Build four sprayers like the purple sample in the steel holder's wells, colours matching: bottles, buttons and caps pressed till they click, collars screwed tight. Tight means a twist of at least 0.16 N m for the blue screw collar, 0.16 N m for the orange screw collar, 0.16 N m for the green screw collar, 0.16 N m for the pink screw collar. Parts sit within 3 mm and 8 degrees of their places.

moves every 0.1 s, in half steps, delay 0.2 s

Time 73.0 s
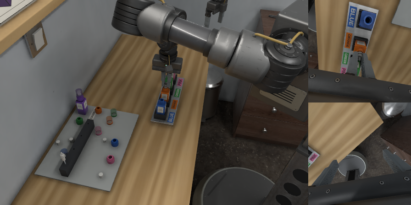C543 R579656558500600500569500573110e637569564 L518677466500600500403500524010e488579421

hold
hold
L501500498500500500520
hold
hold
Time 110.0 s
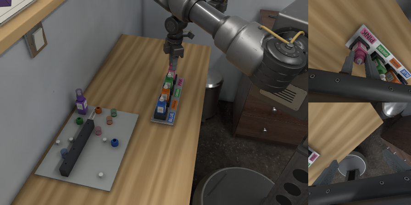C543 R579656558500600500569500573110e637569564 L527681505500600500523500403026e515576454

hold
hold
L499498497500502500515
hold
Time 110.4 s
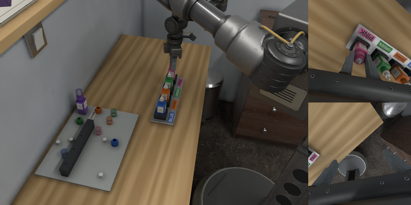C543 R579656558500600500569500573110e637569564 L527681505500600500510500401026e516575455

hold
hold
hold
L500484500500498500500
L500464500500492500500
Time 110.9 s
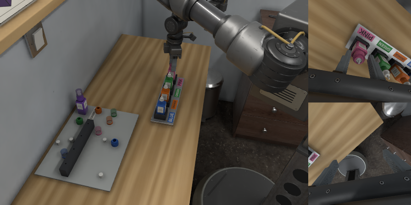C543 R579656558500600500569500573110e637569564 L527681504500600500510500400041e516575455

L497448497500470500500
L494442489500444500500
L484450474499428502500
L473462461499424504500
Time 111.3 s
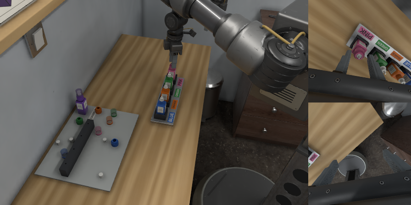C543 R579656558500600500569500573110e637569564 L527675504500600500518500402041e515571453

L465482453497426503500
L460496449497426503500
L457506450497424503500
L457510452495424502500
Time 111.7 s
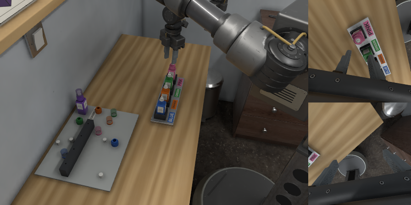C543 R579656558500600500569500573110e637569564 L521667496499600499568500427041e506568444

L457512452495424502500
L454514453495424502500
L453514455495426502500
L453514455494424500500
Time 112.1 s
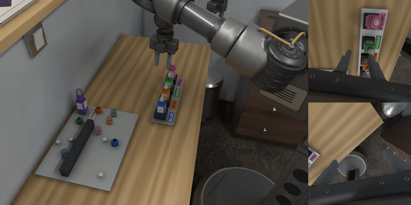C543 R579656558500600500569500573110e637569564 L514669488498600495594500466041e501571438

L455512456494424500500
L454512458494424500500
L452512459496426499500
L451512461496424499500
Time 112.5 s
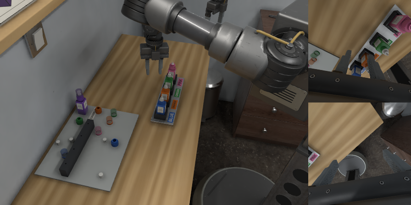C543 R579656558500600500569500573110e637569564 L504672479502600491598500518041e494576430

L451510461497426497500
L452512463495426496500
L450510463495424496500e479512455
L451510465497426497500e483500456
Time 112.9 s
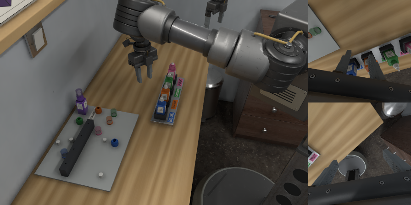C543 R579656558500600500569500573110e637569564 L493674470509599491572500570041e487582419

L450508465498426495500e483500452
L450510465498426495500
L449510466500424496500
L448510468500424496500
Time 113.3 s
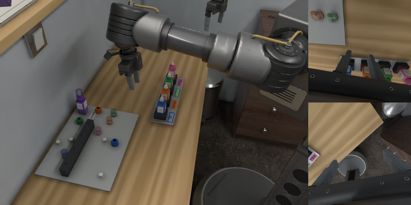C543 R579656558500600500569500573110e637569564 L485676464515599495533500594041e485582412

L447508470501426496500
L446508468501424496500
L445508469502424494500
L445508469502426494500
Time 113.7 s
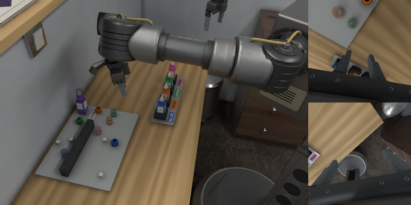C543 R579656558500600500569500573110e637569564 L473678456519598505474500597041e481588398

L443508470503426497500
L443510470503426497500
L443510470503424497500
L443510470503424497500
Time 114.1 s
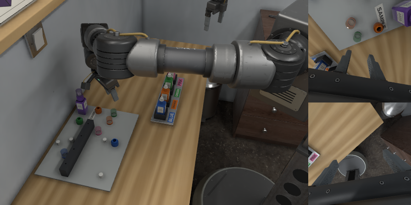C543 R579656558500600500569500573110e637569564 L461680450516597517429500571041e479593387

L441510470503426499500e499514461
L439512469502424501500e499514465
L442514468499424502500e500514472
L442516468500426500500e502516479
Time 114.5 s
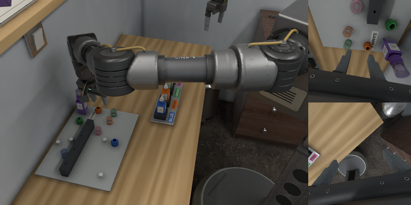C543 R579656558500600500569500573110e637569564 L449682444507597525403500525041e479597379

L443520470500426500500
L445524471500426500500
L456526476499436502500
L466526482499448502500
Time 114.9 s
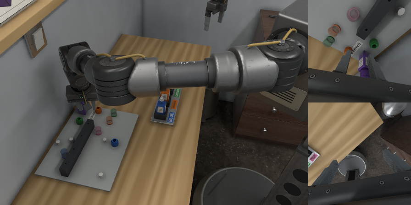C543 R579655558500600500569500573110e637569564 L439685439495597525402501480041e480599376

L480522490500464500500
L491516496500476500500
hold
hold
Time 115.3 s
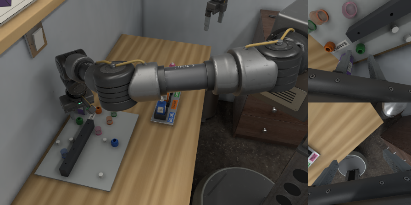C543 R579656558500600500569500573110e637569564 L432690435486597521417500445041e480604377

L501500498
L501500498
hold
L499508502
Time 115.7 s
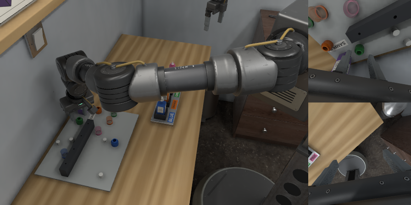C543 R579656558500600500569500573110e637569564 L432691435485597521419500441041e480604377

L494526509
L494540510
L495544507
L499534504
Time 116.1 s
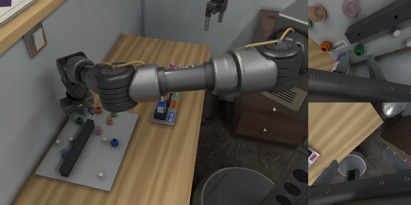C543 R579656558500600500569500573110e637569564 L431695435485597520419500441041e481607380

L500518500
hold
hold
hold
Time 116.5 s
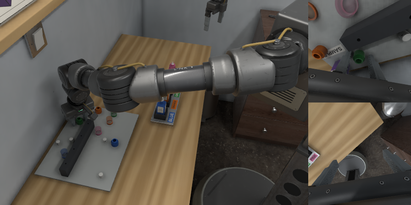C543 R579656558500600500569500573110e637569564 L430700436485597520419500441041e481610382

L500500500500500500475
hold
hold
hold
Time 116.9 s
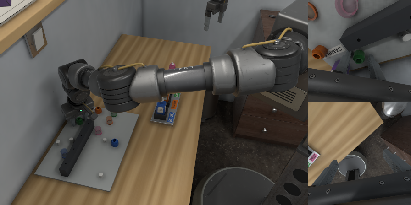C543 R579656558500600500569500573110e637569564 L430700436485597521419500441041e481610382

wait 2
L500498500
L500482500
L502462501
L507436503
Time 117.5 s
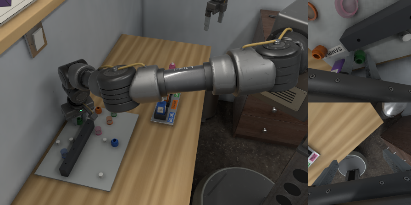C543 R579656558500600500569500573110e637569564 L430700436485597520419500441026e481610382

L517420507500502500500
L537416519500504500500
L566426535500506500500
L589442547500508500500
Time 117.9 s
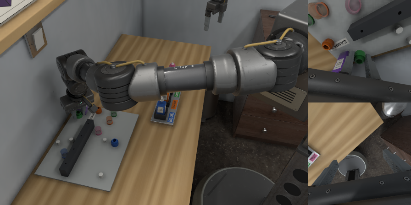C543 R579656558500600500569500573110e637569564 L432689437485597521419500441026e480604378

L601456554500508500500
L610470559501508498500e498488516
L613478563501508498500e497490533
L613482563499508497500e497478544
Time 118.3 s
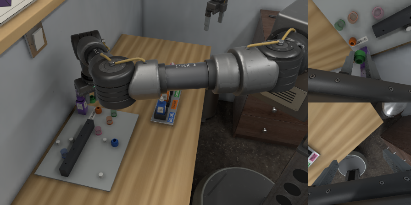C543 R579656558500600500569500573110e637569564 L450676447485596522416499446026e480599376

L615484562499508497500e497462555
L613484561500508500500e500460565
Re502500501 L614484559500508500500e503460572
L615484562501508498500e509468584
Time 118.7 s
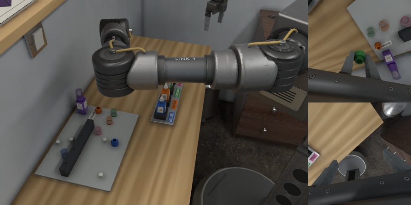C543 R579656558500600500569500572110e637569564 L470673458487597522414500450026e479595383

L613484561499508497500e515466592
L610484558498508499500e520466594
L608484559500508500500e525470594
L604490553500508500500e529476589
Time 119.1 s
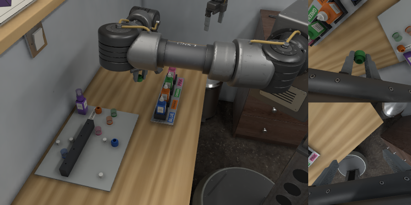C543 R579656558500600500569500573110e637569564 L493669470488597523411500454026e481588399

L590490549501506498500e535466585
L575498539501506498500e534476572
L557502530500504500500
L539508520
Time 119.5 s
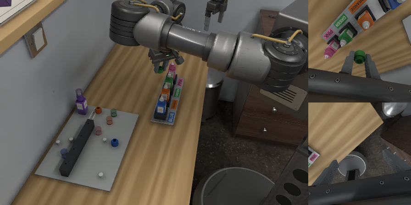C543 R579656558500600500569500573110e637569564 L515667482489597523409500459026e489580421

L522510511500502500500
L509508504
L502504501
hold
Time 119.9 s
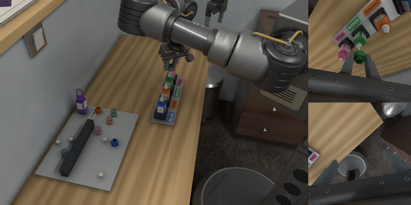C543 R579656558500600500569500573110e637569564 L522668485490597523408500461026e491581427

L500500500
hold
L500506500
L500524500
L500538500
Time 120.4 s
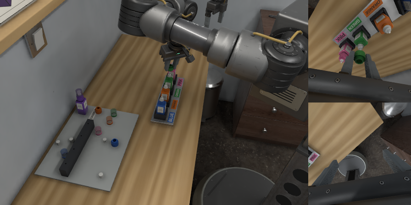C543 R579656558500600500569500573110e637569564 L522669485490597524408500461026e491581427

L498540499
L498534499
L501528498
L501520498
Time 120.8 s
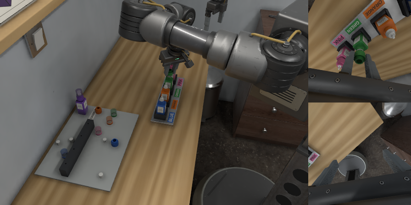C543 R579656558500600500569500573110e637569564 L522676485490597524408500461026e491586428

L500510500
hold
hold
hold
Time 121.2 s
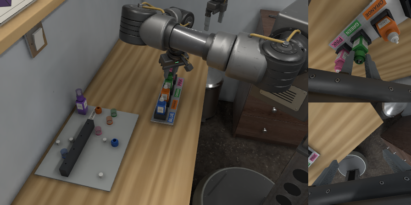C543 R579655558500600500569500573110e637569564 L522679485490597524408500461026e491589428

L500500500
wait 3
L500500500500500500510
hold
hold
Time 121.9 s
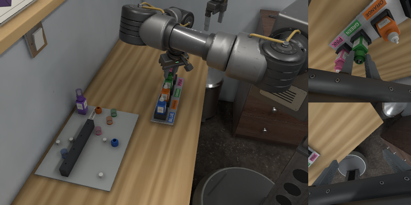C543 R579656558500600500569500573110e637569564 L522679485490597524408500461026e491589428

hold
L500500500498500499500
L500502500487500495500
L500502500478500491500
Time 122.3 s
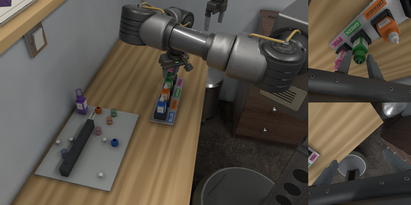C543 R579656558500600500569500573110e637569564 L522679485490597524408500461036e491589428

L500500500472500489500
L501500498472500489500
L503500499478500491500e517488528
L501498498487500495500
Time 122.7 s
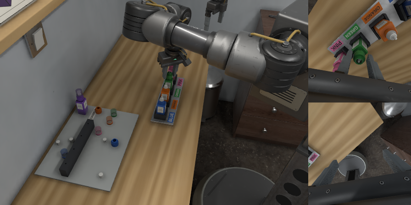C543 R579656558500600500569500573110e637569564 L522679485496600509408500461036e493588431

L500498500494500498500
hold
hold
L500500500500500500480
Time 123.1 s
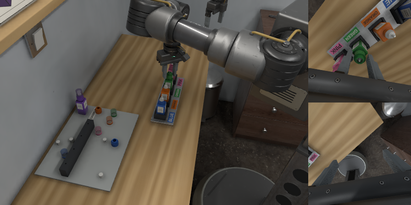C543 R579656558500600500569500573110e637569564 L522679485500600500408500461036e496587436

hold
hold
hold
hold
hold
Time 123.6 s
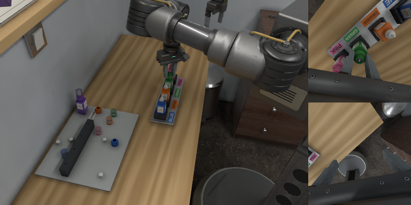C543 R579656558500600500569500573110e637569564 L522679485500600500408500461026e496587436

L501502498
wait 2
L500504500500546500500e503488503
L500504500500592500500
L501504498500618500500
L500504500500620500500e508474507
L500504500500622500500
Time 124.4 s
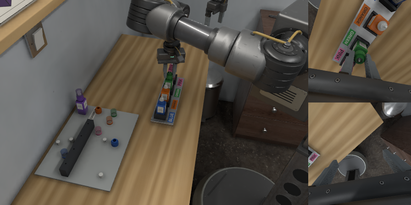C543 R579656558500600500569500573110e637569564 L522679485500600500401500510026e497584436

L501504498500622500500
L501504498500622500500
L500504500499622502500e513474512
L500504500499622502500
